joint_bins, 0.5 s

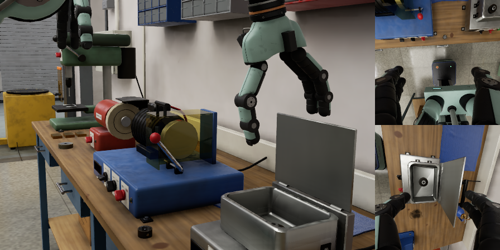R joints -6 47 2 41 -51 93 -22, 804 -259 319, 28 0 -96, 96 0 28, 127, tips 0 -76 176, 15 74 178, -15 74 178. L joints -32 20 -4 72 -57 119 78, 521 108 454, 0 0 -100, 0 -100 0, 152, tips 0 92 177, 15 -91 178, -15 -91 178. Torso joints 524. Camera 326 -810 433, 45 88 -18, 89 -45 1

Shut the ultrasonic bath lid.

133 121 132 158 135 99 147 214 128 128 128 128 128 128 128 128 128 128 128 128 128 128 128 128 255 128 128 128 128 128 128 128 128 128 128
